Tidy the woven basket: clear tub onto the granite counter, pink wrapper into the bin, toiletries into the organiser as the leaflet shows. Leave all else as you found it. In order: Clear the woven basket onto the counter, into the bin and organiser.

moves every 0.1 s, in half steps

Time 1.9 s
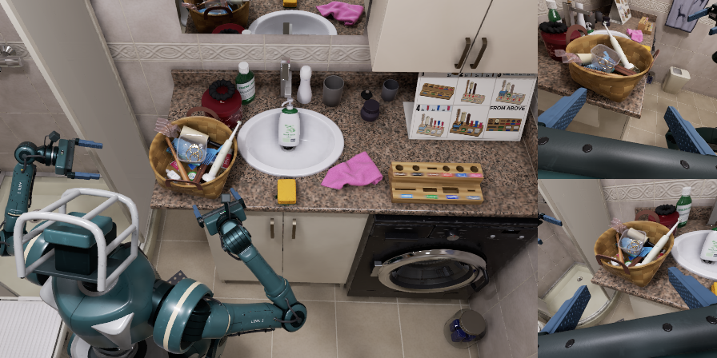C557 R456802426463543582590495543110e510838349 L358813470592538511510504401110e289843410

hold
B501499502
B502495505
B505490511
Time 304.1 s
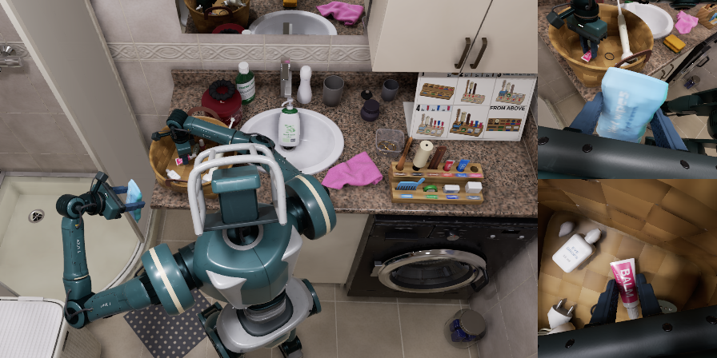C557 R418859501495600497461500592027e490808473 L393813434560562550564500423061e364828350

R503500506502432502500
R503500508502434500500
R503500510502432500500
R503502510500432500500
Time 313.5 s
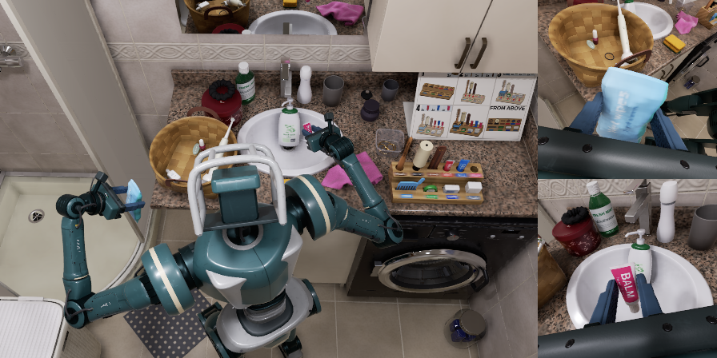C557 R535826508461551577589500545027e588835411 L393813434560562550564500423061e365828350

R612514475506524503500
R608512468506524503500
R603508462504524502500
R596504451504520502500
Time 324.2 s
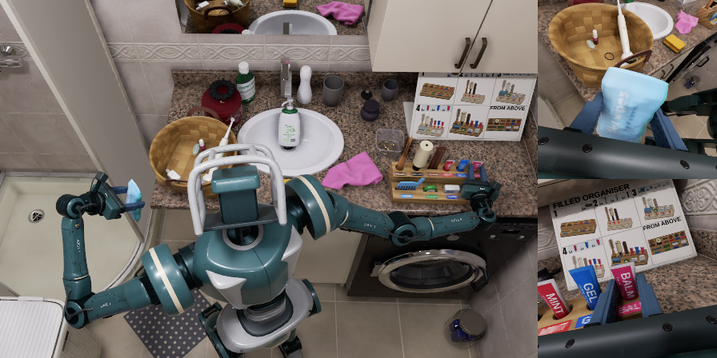C557 R676843478515509598599500485027e596824410 L393813434560562550564500423061e364828350

R500502500500500500513
hold
hold
hold
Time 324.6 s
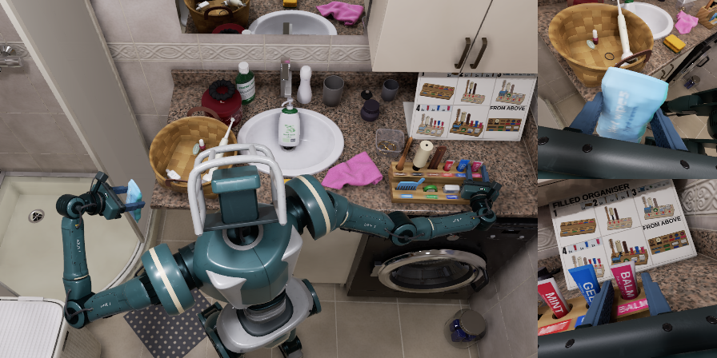C557 R676843478515509598599500485040e596824410 L393813434560562550564500423061e364828350

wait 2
R501498494
R499492472
R496486447498500500500
R494476431492500501500
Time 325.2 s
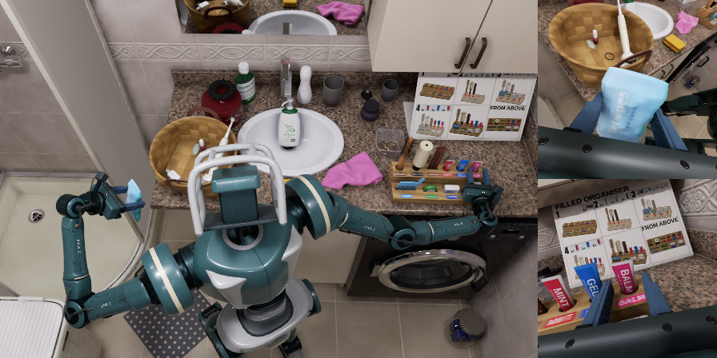C557 R676841472515510598599500485040e595825405 L393813434560562550564500423061e364828350

R495466425486500502500
R493458419479500504500
R493456419475498505500
R496470449483498504500
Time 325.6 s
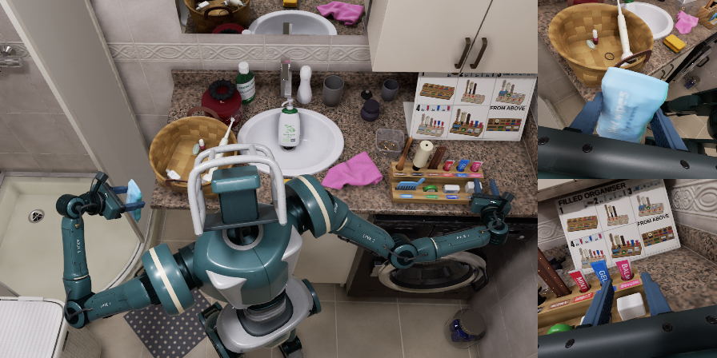C557 R675833455515525596599501485040e593822389 L393813434560562550564500423061e364828350

R498490484
hold
hold
L516480538498504502500
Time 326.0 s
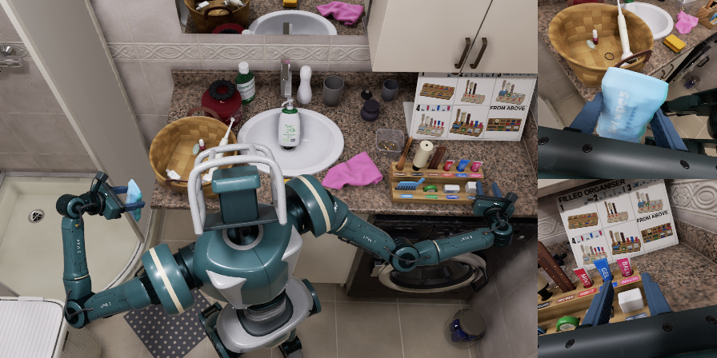C557 R675832452514527595599501485040e593821387 L393813434560562550564500423061e364828350

L531462578497510506500
L537454597497512508500
L537456595497510508500
L540462591495510505500e522462619
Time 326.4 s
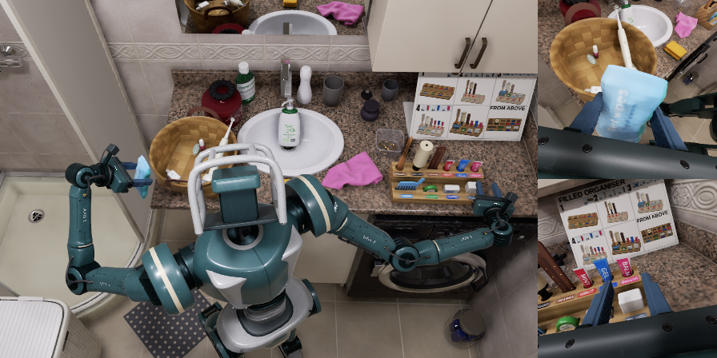C557 R675832453514527595599501485040e593821387 L400804452561566544558500419061e363820375

L542472591495510505500
L548492590497510508500
L550508586497510510500
L555524585495512511500
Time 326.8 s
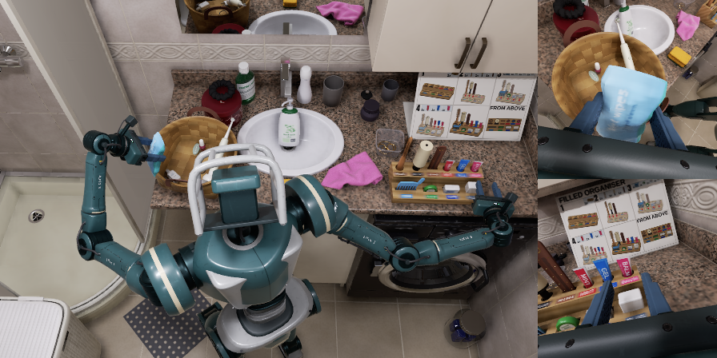C557 R675832453514527595599501485040e593821387 L409802472561571536551500414061e370812397

L557534583495512511500
L552542573497512512500
L543548559498514516500
R500498500 L527554541499522528500
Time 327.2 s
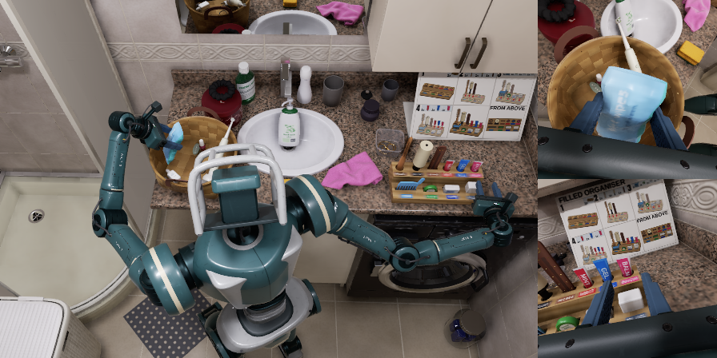C557 R675832453514527595599501485040e593821387 L420811488557578527542501409061e380807410

L517558528502530538500
L508560515503534543500e531484528
L503562508503534543500e528492521
L499560506503532543500
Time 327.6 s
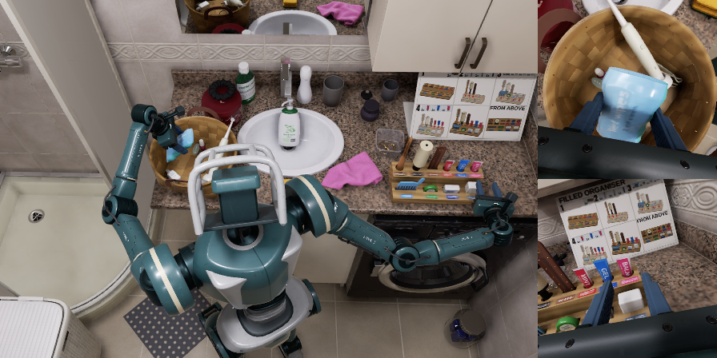C557 R675831453514527595599501485040e593821387 L422824492537592517517511402061e387803417

L499560508503532543500
L501560508503534543500
L501558508501534544500
L499556510501534544500
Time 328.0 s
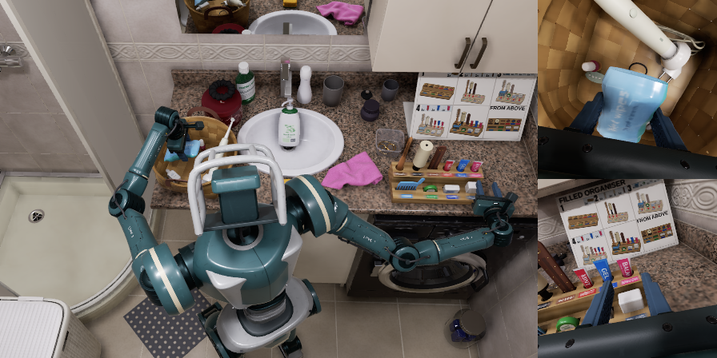C557 R675831453514527595599501485040e593821387 L422837494509599511488512401061e392802420

L501556510503532541500
L503554510504522533500
L503552508505514525500
L503554508506506517500
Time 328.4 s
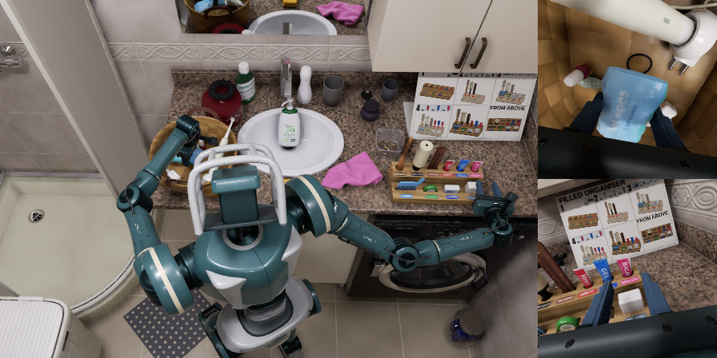C557 R675831453514527595599501485040e593821387 L422850496486598514468509406061e397803422

L501550506507502513500
L502530504
L502508500
hold
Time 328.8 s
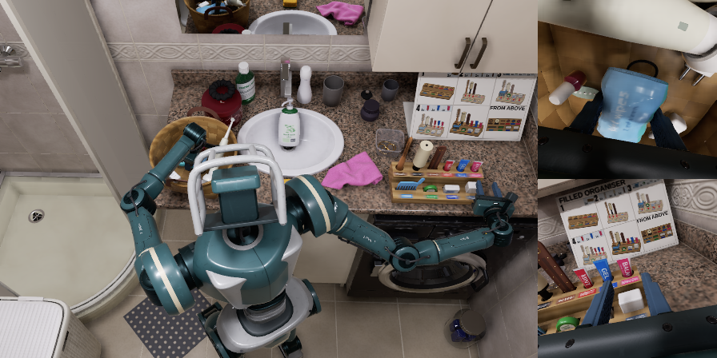C557 R675831453514527595599501485040e593821387 L422857497480597516467509406061e399806422

hold
L500500500
L500504500e504510498
L500508500500498500500
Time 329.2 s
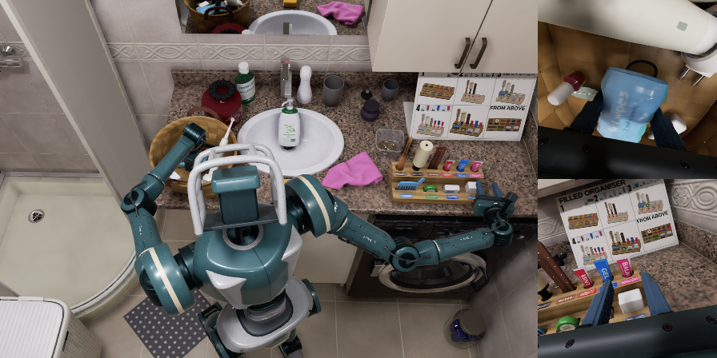C557 R675831453514527595599501485040e593821387 L422857497480597516467509406061e399806422

L500510500
L500510502
L498510502
L498508500
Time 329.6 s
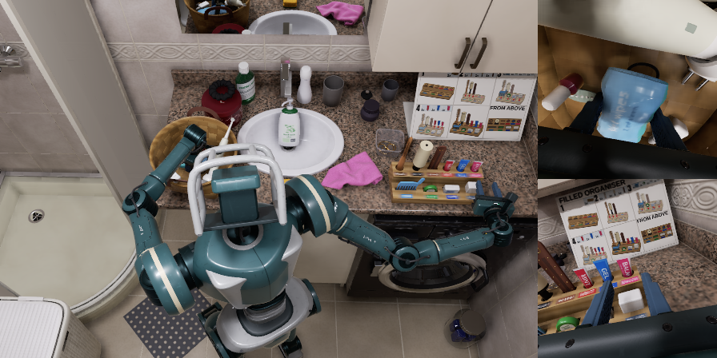C557 R675831453514527595599501485040e593821387 L422860497480597516468509406061e400808422

L500508500
L500506500
L500506500
L500508500
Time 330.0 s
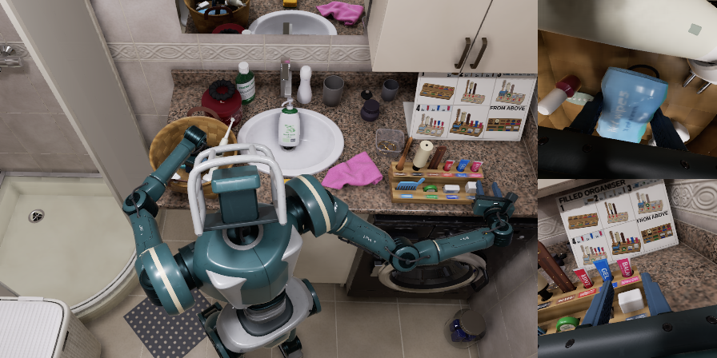C557 R675831453514527595599501485040e593821387 L422861497480597516468509406061e400808422

L500508500
L500500500
L500500500500500500497
hold
hold
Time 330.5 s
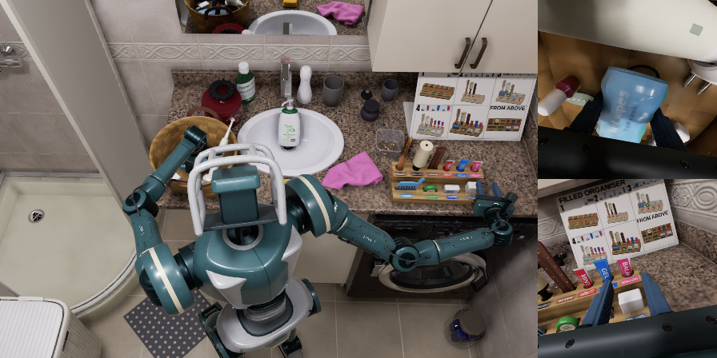C557 R675831453514527595599501485040e593821387 L422861497480597516468509406061e400808422

hold
hold
L500500500500500500515
hold
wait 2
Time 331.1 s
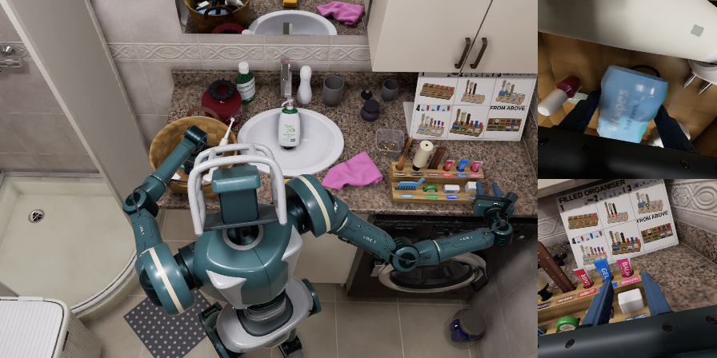C557 R675831453514527595599501485040e593821387 L422861497480597516468509406076e400808422

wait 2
L500498500
L498476500
L498448500
L500434496501494492500
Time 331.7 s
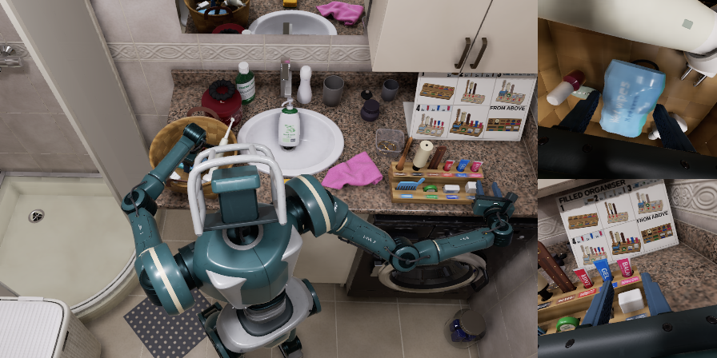C557 R675831453514527595599501485040e593821387 L422856497480597516468509406076e399806422

L501434494500486482500
L499438492498478470500
L497440490497472459500
L499440488497470455500
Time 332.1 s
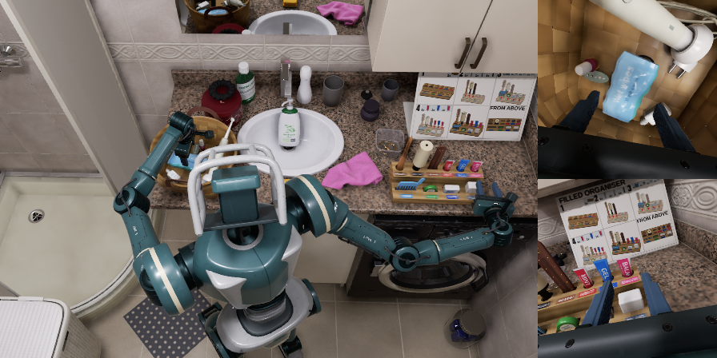C557 R675831453514527595599501485040e593821387 L422841495498599514485514402076e394802421

L499440488497470455500
L499440490497468455500
L499438492497468453500
L497436492497468453500e480514484
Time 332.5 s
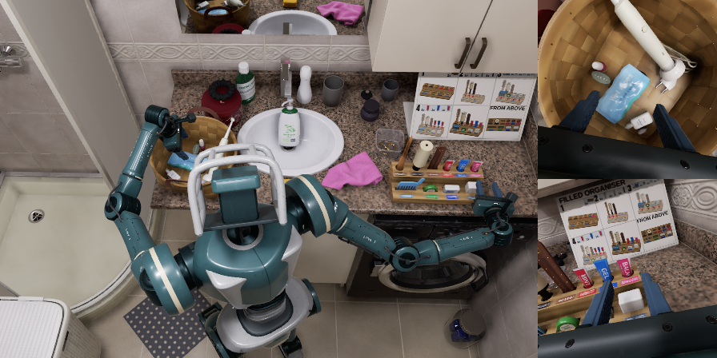C557 R675831453514527595599501485040e593821387 L422828493528595516513513402076e388802417

L497436490497468453500
L496438485497468455500
L490438481499470456500
L478444467500476464500
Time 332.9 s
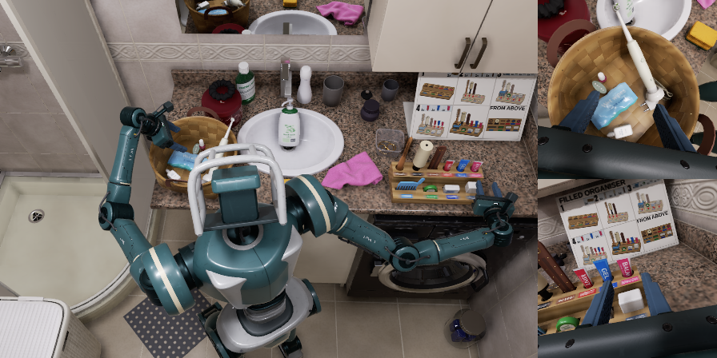C557 R675831453514527595599501485040e593821387 L421814490553581526539504408076e383807412

L465450452503482476500
L455456434504486484500
L449460424505488489500
L443462417505488489500
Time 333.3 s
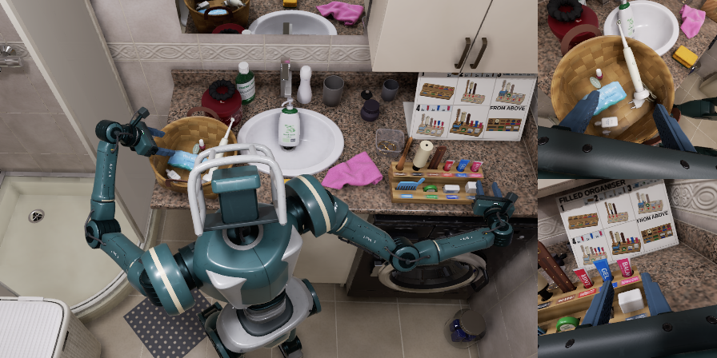C557 R675831453514527595599501485040e593821387 L412804476560572535550501413076e373811400

L443464419505490491500e460520433
L464478447503494494500
L488494482
L500502500
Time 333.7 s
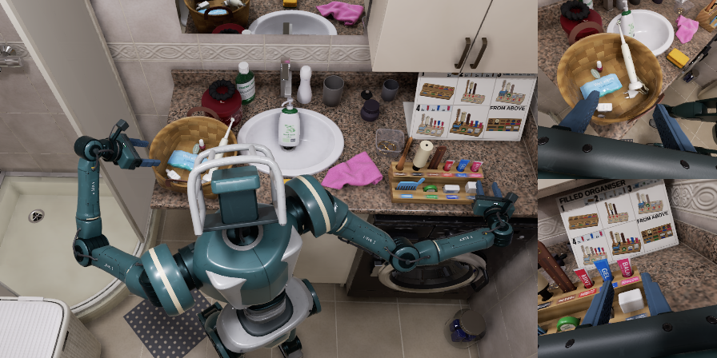C557 R675831453514527595599501485040e593821387 L404798465561568541555500416076e367814391

hold
hold
hold
hold
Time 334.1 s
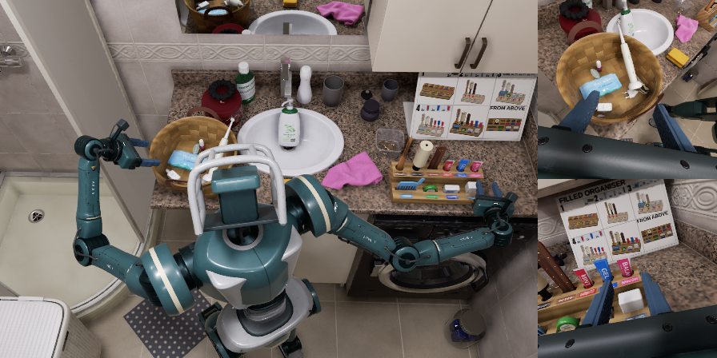C557 R675831453514527595599501485040e593821387 L404799465561568540554500416076e367814391

hold
hold
hold
hold
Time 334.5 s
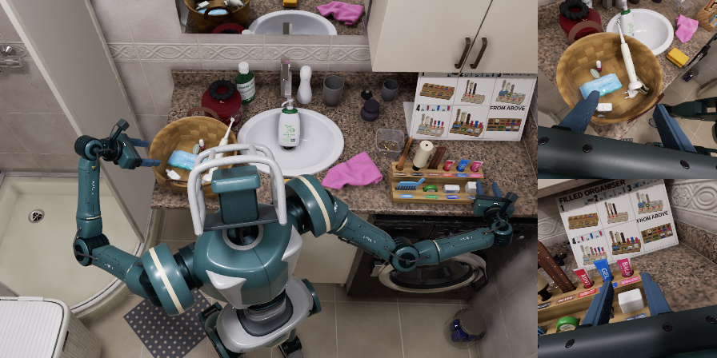C557 R675831453514527595599501485040e593821387 L404799465561568540554500416076e367814391

done
